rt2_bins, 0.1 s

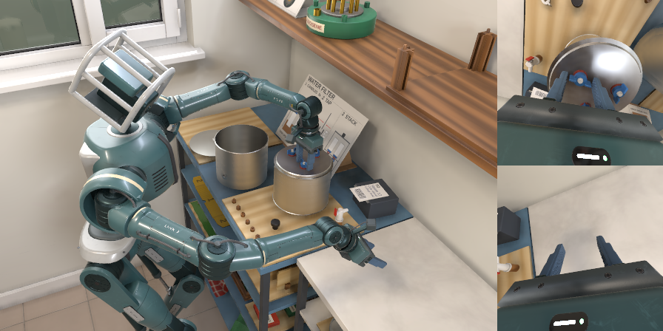R 754 -182 134, 72 25 -64, 33 -94 0, 60. L 561 153 206, 0 1 -100, -59 81 1, 46. Base. Camera 452 -1111 1108, -5 81 -59, 100 6 0

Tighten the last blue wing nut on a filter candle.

0 128 128 128 128 128 128 115 128 128 128 128 128 174 149 128 128 128
